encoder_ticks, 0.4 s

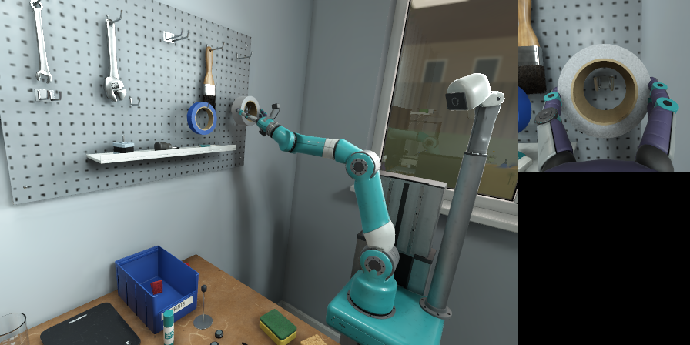R joints 87 12 78 14 -29 90, 83 -559 609, 1 -91 42, -100 -1 0, 106, tips 0 -62 122, 10 61 123, -10 61 123. Torso joints 442. Camera 896 167 623, -76 -61 -23, -64 77 7
3033,2182,2931,2205,1723,3074,106,0,-62,122,10,61,123,-10,61,123,442

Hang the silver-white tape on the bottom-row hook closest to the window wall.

3036,2249,2890,2200,1690,3097,93,0,-34,127,10,36,128,-10,38,128,442
